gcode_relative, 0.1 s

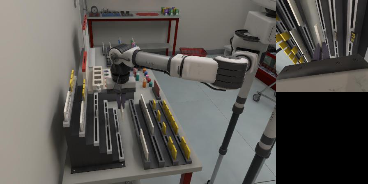R 756 154 156, 0 -1 -100, 98 22 0, 5. Base. Camera 661 870 656, 3 -86 -52, -100 -5 3

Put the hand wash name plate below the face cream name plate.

G91 G1 X8.9 Y22.7 Z6.9 A0.0 B0.0 C0.0 S0.0
